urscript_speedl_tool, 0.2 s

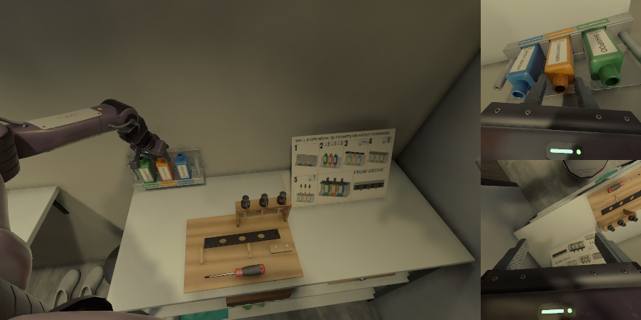R 389 215 180, 0 100 0, -96 0 28, 110. L -304 612 576, 8 94 33, -98 0 22, 46. Base. Head 16 47. Camera 814, 0 73 68, 100 0 0

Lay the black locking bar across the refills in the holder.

speedl(in_tool([0.000, 0.000, 0.000, 0.00, 0.00, 0.00]), a=5) # right
rq_move(0) # right
speedl(in_tool([0.002, -0.002, -0.058, 0.00, 0.00, 0.00]), a=5) # left
rq_move(149) # left
set_base([0.000, 0.000, 0.00])
set_head([0.00, 0.00])
